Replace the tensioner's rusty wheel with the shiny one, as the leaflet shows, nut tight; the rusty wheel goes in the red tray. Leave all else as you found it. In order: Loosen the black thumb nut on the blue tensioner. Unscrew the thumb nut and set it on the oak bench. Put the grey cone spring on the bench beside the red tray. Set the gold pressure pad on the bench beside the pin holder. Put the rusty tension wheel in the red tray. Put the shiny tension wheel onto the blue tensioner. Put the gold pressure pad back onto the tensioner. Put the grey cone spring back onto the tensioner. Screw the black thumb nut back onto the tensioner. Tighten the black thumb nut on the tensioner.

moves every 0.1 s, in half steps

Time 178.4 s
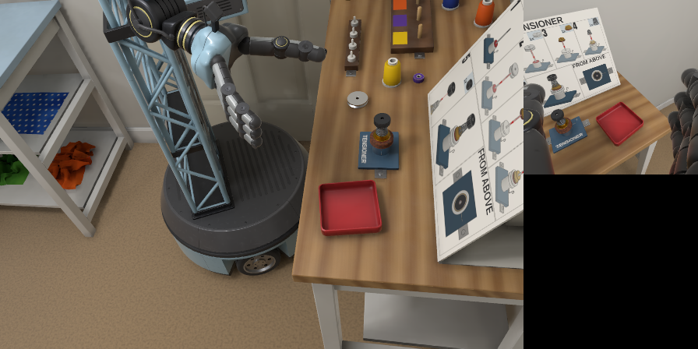C550 R490628402578528444439513422152t500408676i530590678m500590678r470590678e433501483

hold
Ri500503499r500503499
Ri500513494r500513494
Ri500520490r500520490
Ri500528483r500528483
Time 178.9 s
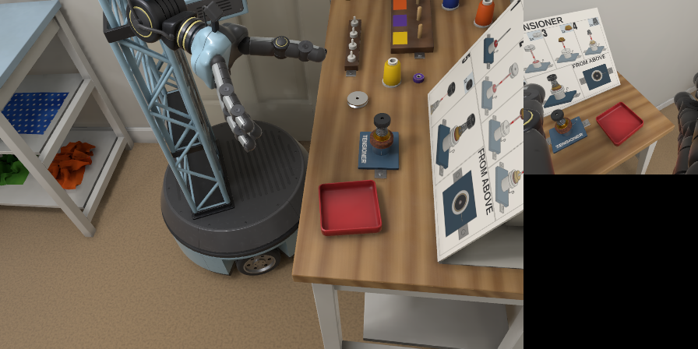C550 R490628402578527443439513422152t500408676i530606671m500590678r470606671e433501483

Ri500521485r500521485
Ri500511491r500511491
Ri500505496r500505496
hold
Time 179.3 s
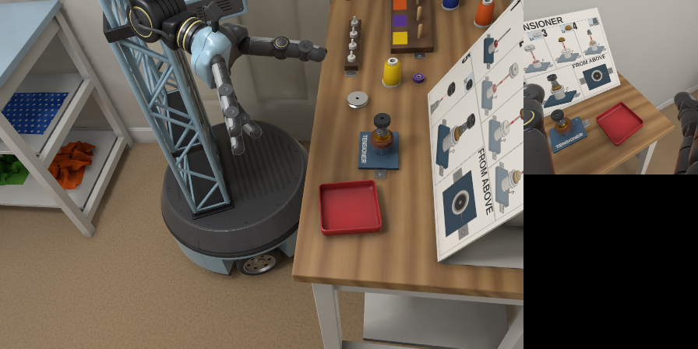C550 R491628402578527443439513422152t500407676i530619662m500590678r470619662e433501483

Ri500507494r500507494
R507498502510510497500t500504500m500497500
R518496507526524496500t500507500i500503497m500493500r500503497
R532500514539534496500t500510500m500490500
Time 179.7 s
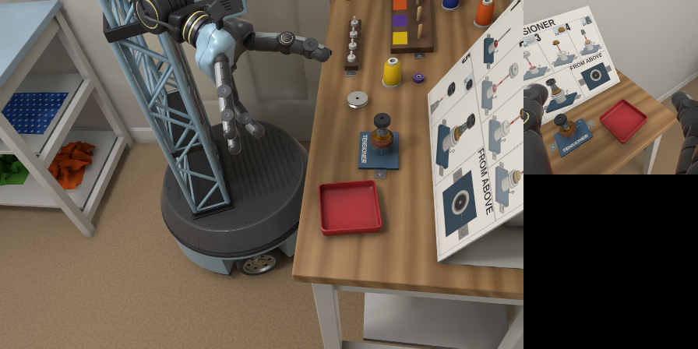C550 R493627403573532439432523430148t500413676i530624658m500584679r470624658e435499487

R539506519545538497500t500510499m500490499
R542514516544538500500t500510499m500490499
R542516516541536502500t500508500m500490500
R542516516538532504500t500506500m500490500
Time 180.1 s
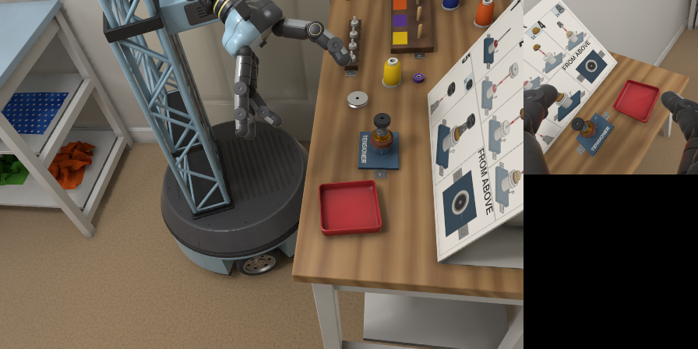C550 R500631406557551435418540459124t500424676i530625657m500571678r470625657e440494501

R541516515535530507500t500506500m500489500
R541518515536528508500t500507500m500489500
R542518514534526510500t500508500m500489500
R535516511530522508500t500508499m500489500
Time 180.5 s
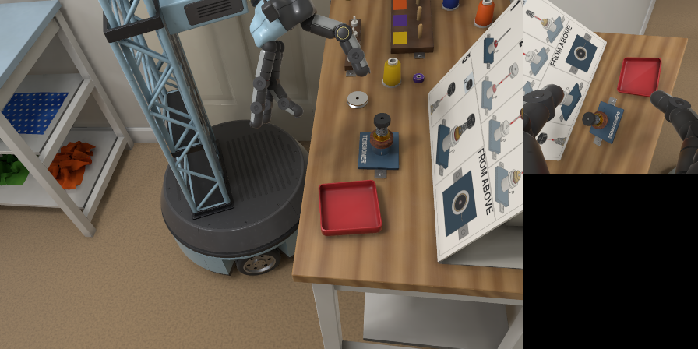C550 R508635409542568440410542486103t500432676i530625657m500558678r470625657e444493507

R529512509524518505500t500508499m500489500
R520510507518514504500t500508500m500488500
R520510507515512504500t500509500m500488500
R519510506514510505500t500510500m500488500
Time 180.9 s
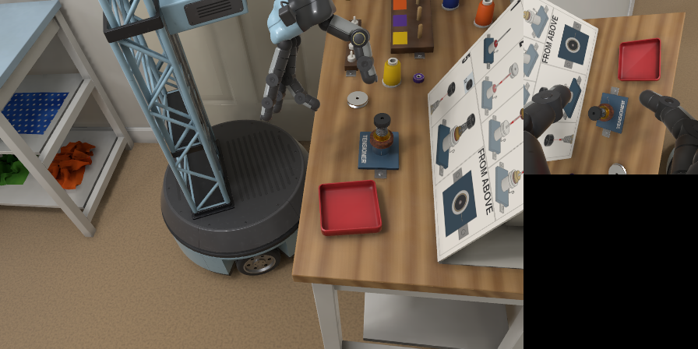C550 R512637410534577446409541500080t500441676i530625657m500544678r470625657e449493508

R514508502512510503500t500510500m500489500
R511504502510508503500t500509500m500489500
R508506504510508503500t500510500m500495500
R510506503510506503500t500511500m500496500
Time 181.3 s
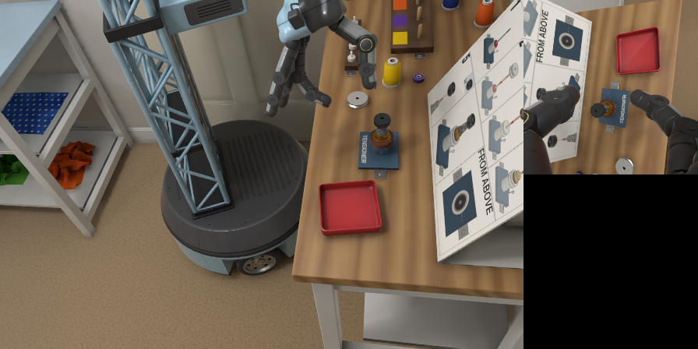C550 R515639411529581450408538509058t500452676i530625657m500533678r470625657e455494510

R510506503508506501500t500512500
R510506503508508501500t500512500e533506511
R512504503508508501500t500502500i500499501m500494499r500499501e541506515
R515506504511508502500t500511497i500495505m500480494r500495505
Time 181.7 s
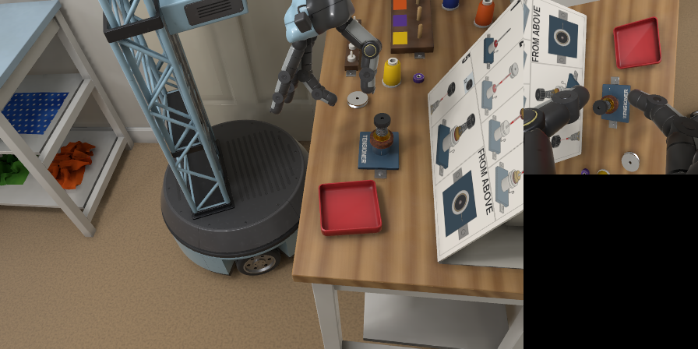C550 R517640412526584453408537516044t500462676i530624657m500529677r470624657e461495512

R515508504512510503500t500502500i500501500m500501500r500501500
R515510504515512504500t500504500i500501499m500501501r500501499
R519510506515512504500m500511503
R518510504515514504500i500501499r500501499
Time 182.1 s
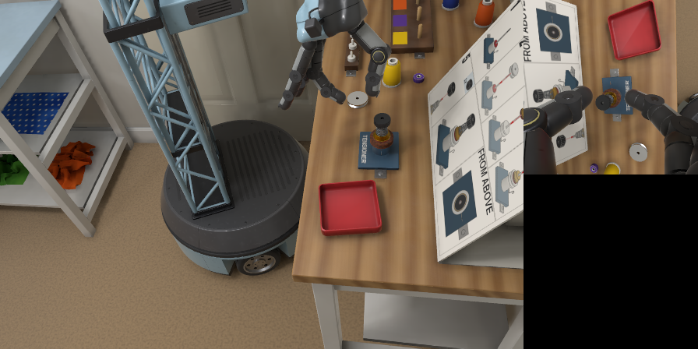C550 R520642413521589460409533527039t500466675i530622659m500529678r470622659e470497514

R524514505522520506500i500503497r500503497
R534520510530528508500
R543524511535536507500
R541526509536540506500
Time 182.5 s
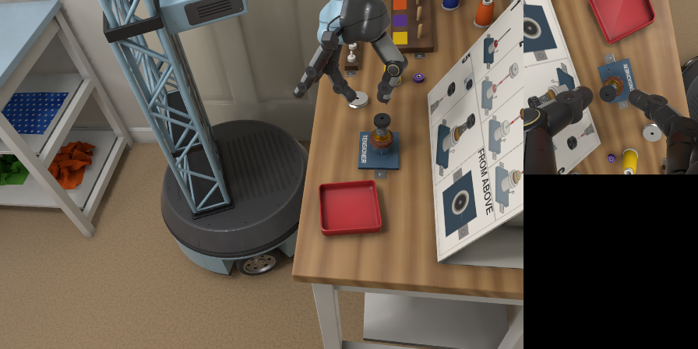C550 R526646415510597476416521551042t500467675i530622659m500531678r470622659e485503515

R540528510536542506500
R540532510535544507500
R536532508530542508500
R525528507522536506500
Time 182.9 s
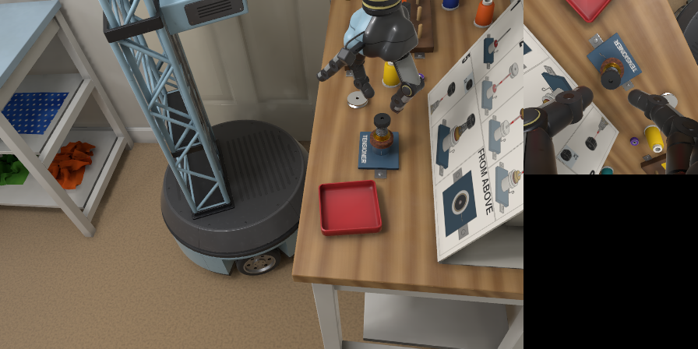C550 R534652418501600496435503576042t500467675i530622659m500531678r470622659e502514510

R511518502512522503500
R503508500
hold
hold
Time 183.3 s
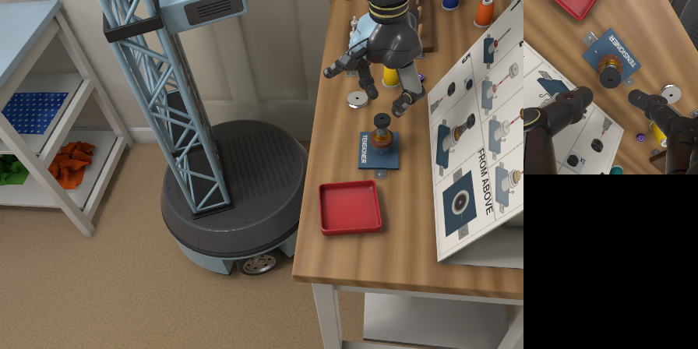C550 R535654418499600500440500580042t500467675i530622659m500531678r470622659e506517508

R496512498
R495526496
R494538495
R495542494
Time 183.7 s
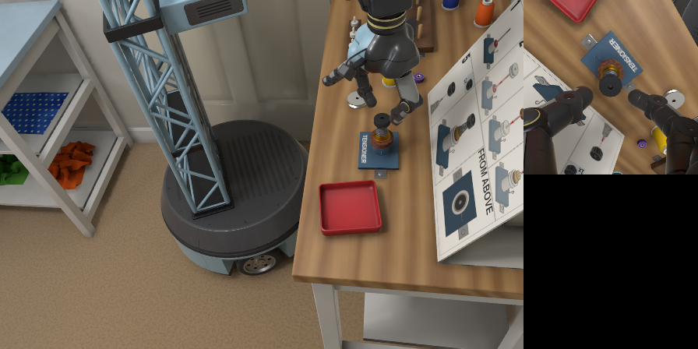C550 R534659417500600500440500580042t500467675i530622659m500531678r470622659e507519506

R496540495
R499530498
R500516500
hold
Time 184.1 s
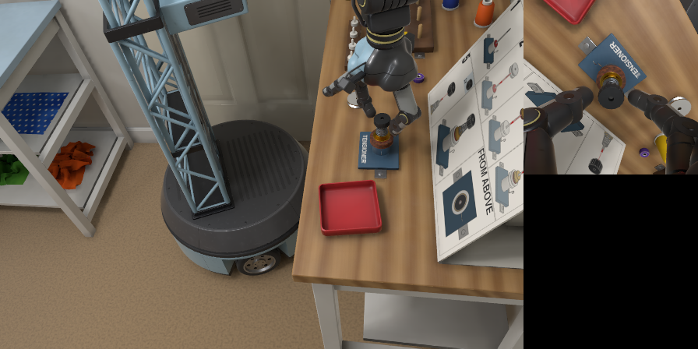C550 R533664417500600500440500580042t500467675i530622659m500531678r470622659e510522503

hold
hold
R498500501500498500500t500503500i500503497m500497500r500503497
R500500500500496500500t500504500m500495500
R500500500500494500500
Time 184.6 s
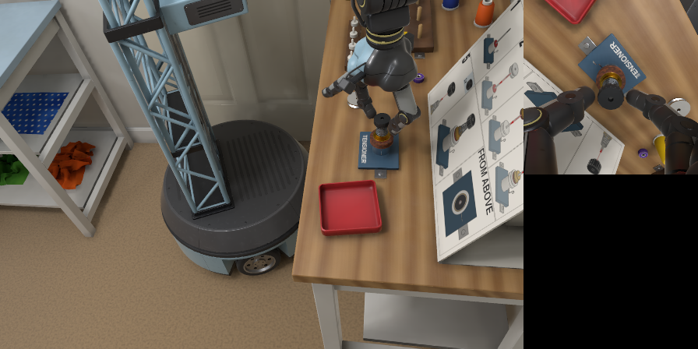C550 R533664417500600500439500579036t500469675i530622660m500528678r470622660e510522503

R500500500500494500500t500504500i500503497m500495500r500503497
R500500500500494500500t500504500m500495500
R500500500500494500500t500504500m500495500
R500498500500494500500t500504501m500500499
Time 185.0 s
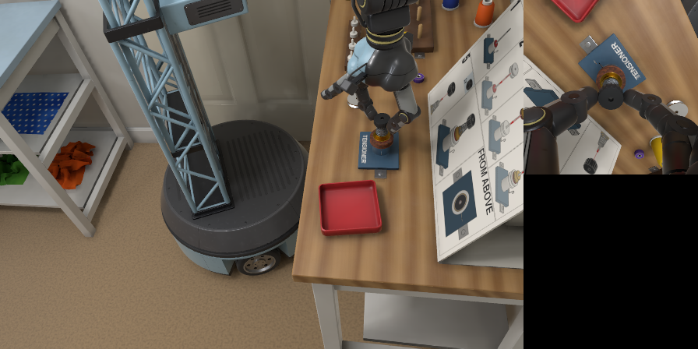C550 R533664417500600500435500576029t500473676i530621660m500525678r470621660e509522503

R500498500500494500500t500499500m500498499
R500500500500494500500t500508497i500502498m500485495r500502498
Rt500517493i500498501m500471488r500498501
R500500500500496500500t500524490i500495504m500463482r500495504
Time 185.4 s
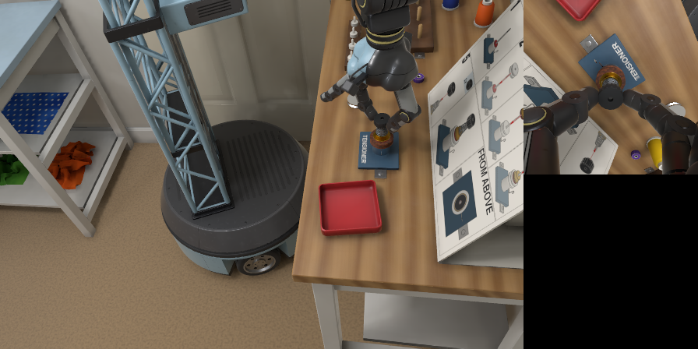C550 R533664417499600500433500574025t500474675i530617664m500523677r470617664e509521503

R500498500500488500500t500523491i500494505m500464483r500494505
R500498500499454498500i500495503r500495503
R500498500499418498500i500496502r500496502
R500498500500398500500i500497502r500497502
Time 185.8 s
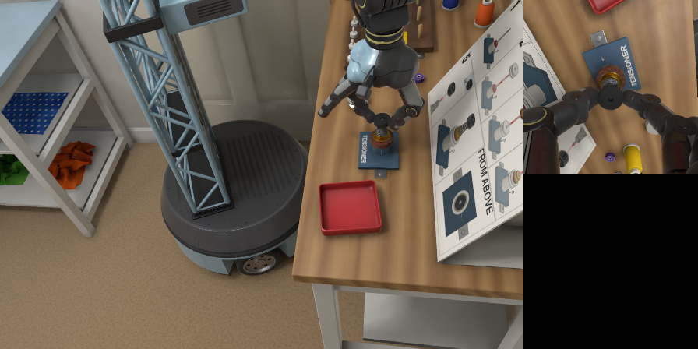C550 R533664417500600500410500544025t500475675i530609669m500523677r470609669e506520500

R500498500500394500500i500492505r500492505e455482466
R500498500500394500500
R500498500499394498500i500495503r500495503
R500498500500394500500i500497501r500497501
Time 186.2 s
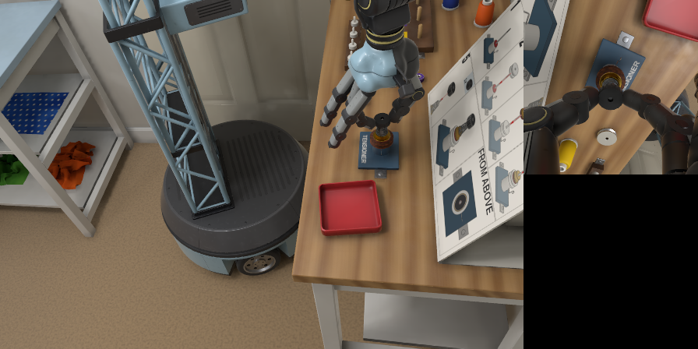C550 R533665417500600500404500471024t500475675i530603673m500523677r470603673e498516494

R500498500500394500500
R500498500502394499500i500497501r500497501
R500498500502396499500i500495502r500495502
R500498500500396500500e458492466
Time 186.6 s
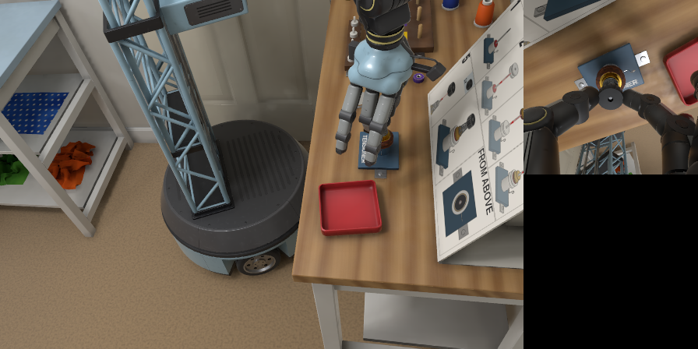C550 R533665417500600500449500414024t500475675i530598675m500522677r470598675e491515488

R500498500500396500500i500495502m500465484r500495502
R500496500500394497500
R500498500502394499500
R500498500500396500500
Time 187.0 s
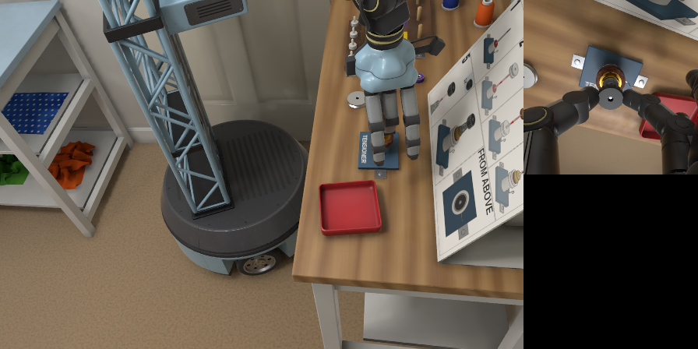C550 R533664417500600500520500402024t500475675i530595676m500523677r470595676e483514482

R500498500500396500500
R500496500500396500500
R500498500500394500500
R500498500500394500500
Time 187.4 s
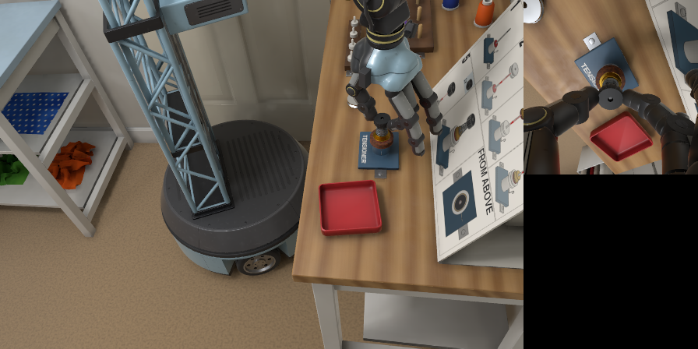C550 R533664417500600499581500441024t500475675i530595676m500522677r470595676e477514477

R498498501502396499500e459504468
R498498501500396500500
R498498501500396500500
R500498500500394500500
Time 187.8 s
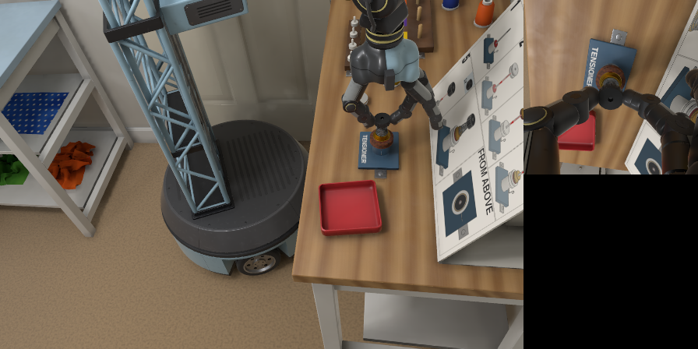C550 R533664417500600500599500511024t500475675i530595676m500523677r470595676e470515471

R500498500501394502500e461510464
R498498501500394500500
R498498501500396500500
R498496501500396500500
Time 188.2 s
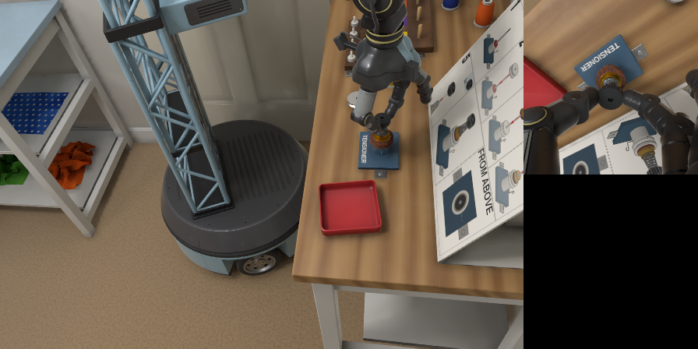C550 R533664417500600500566500575025t500475675i530594676m500523677r470594676e462517464

R500498500500396500500
R500498500500394500500
R498496501500394500500
R498498501500396500500e460520465
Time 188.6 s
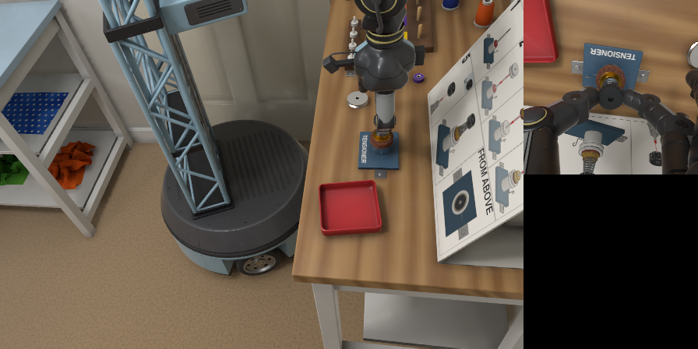C550 R533664417500600500498500600024t500475675i530594676m500522677r470594676e455520458

R498498501500396500500
R499498498500396500500
R500498500500396500500
R498498501499400498500e460528465
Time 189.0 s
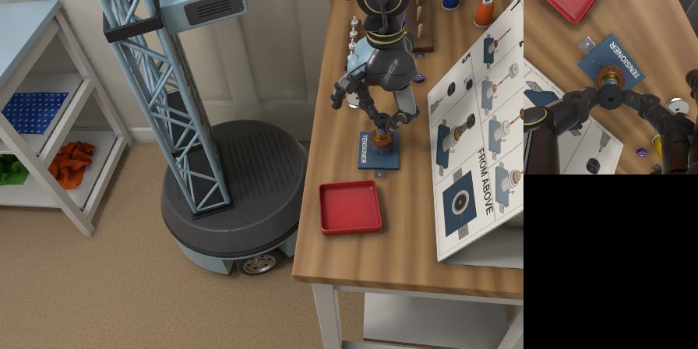C550 R533664417499600500431499573024t500475675i530594676m500522677r470594676e448525450

R498498501499428498500
R500496500500466500500
R500496500
hold
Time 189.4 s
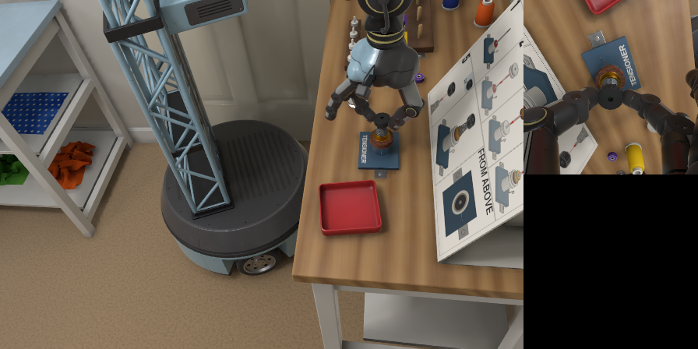C550 R533664417499600500416499554024t500475675i530594676m500522677r470594676e444528447

hold
R500498500499504498500t500515494m500476491
Rt500504499m500494499
R500498500500506500500t500499500m500500501
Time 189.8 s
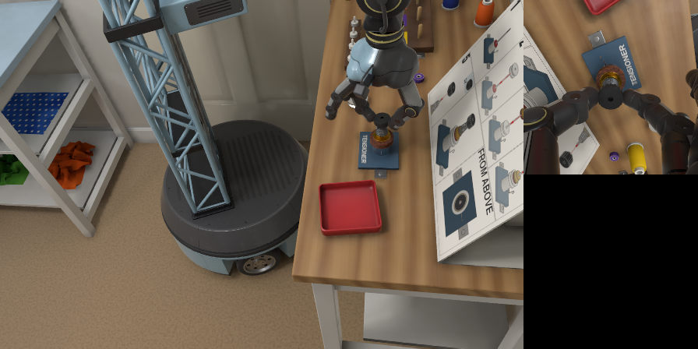C550 R533664417500600500417500556026t500474675i530594676m500523678r470594676e444527447

R500498500500506500500m500500499
R501500502500506500500t500499500m500500499
R500500503500506500500m500500499
R501500502500506500500t500496500m500503500
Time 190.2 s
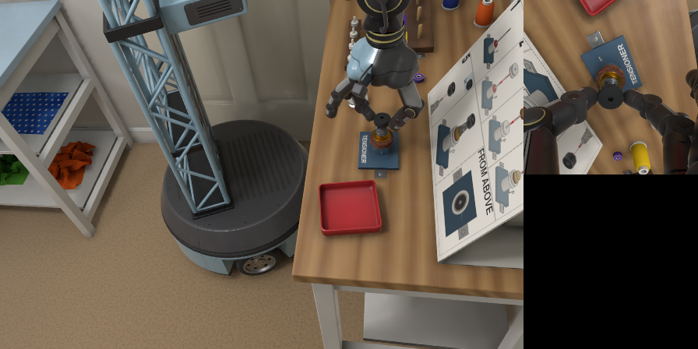C550 R533664417500600500420500560030t500472676i530594676m500525678r470594676e445527448

R501500502500512500500m500503500
R500500503500542500500
R498500501500578500500t500499500i500514493m500502500r500514493
R500500500500600500500i500520489r500520489
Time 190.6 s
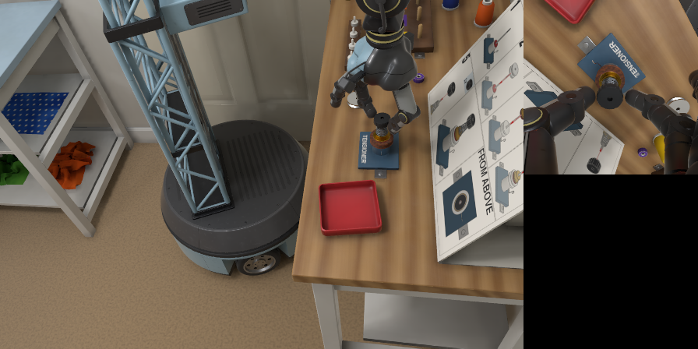C550 R533664417500600500447500585036t500469676i530602673m500528678r470602673e448525451

R500498500500604500500i500520488r500520488
R500498500500604500500t500499500i500516489m500501500r500516489
R500496500500606500500i500511491r500511491e532478534
R500496500500606500500i500507494r500507494
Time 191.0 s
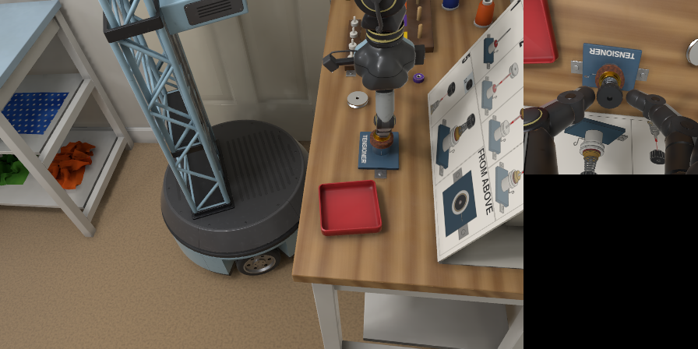C550 R534664417500600500518500598037t500469676i530621660m500529678r470621660e455520458

R500496500500606500500r500503497
R500496500500604500500i500503497r500503497
R501496502500604500500
R498498501501606502500
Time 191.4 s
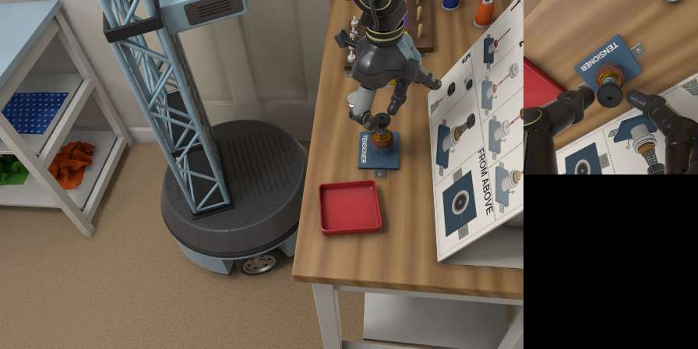C550 R533663417500600500580500560038t500468676i530619662m500529678r470619662e462516465

R498498501501606502500i500503497r500503497
R500498500500606500500i500503497r500503497e530492528
R500498500500604500500i500503497r500503497
R499500498500604500500i500503497r500507494
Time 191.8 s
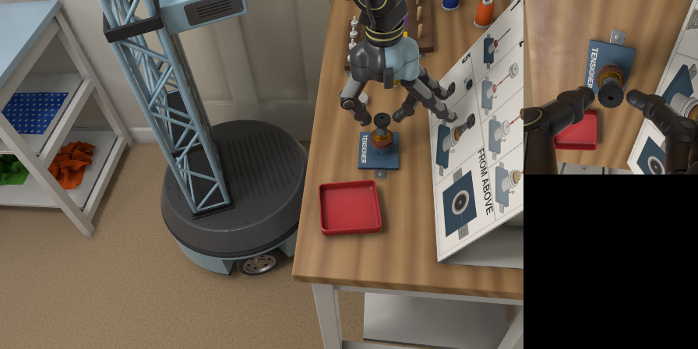C550 R533663417500600500600500490038t500468676i530617664m500529678r470617663e469514471

R500500500500604500500i500503497
R501500502500606500500i500504496r500508493
R498498501500606500500r500503497
R500498500500606500500i500506495
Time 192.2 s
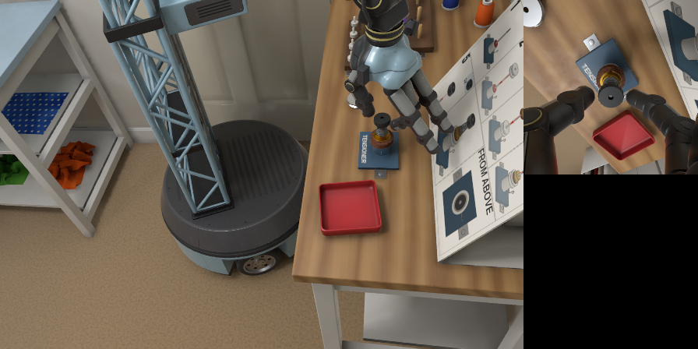C550 R533663417500600500566500425038t500468676i530615665m500529678r470625657e476513477

R500500500500604500500e531498525
R501500502500604500500
R498500501501604502500i500505496
R501500502501606502500i500505496
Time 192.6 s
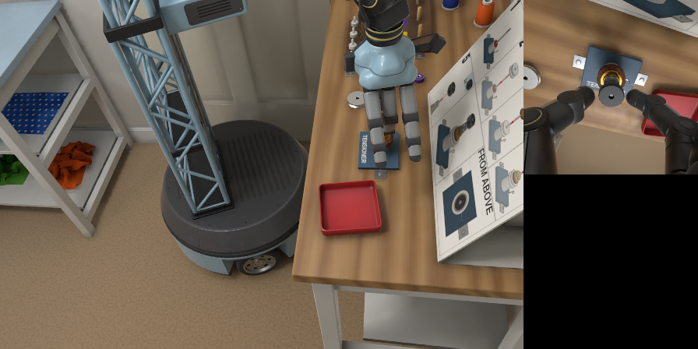C550 R533663417500600500499500400038t500468676i530619662m500529678r470625657e483513483

R500500500500606500500i500505496
R500502500500606500500i500504496
R498502501500604500500i500503497e531506525
R501502502500604500500
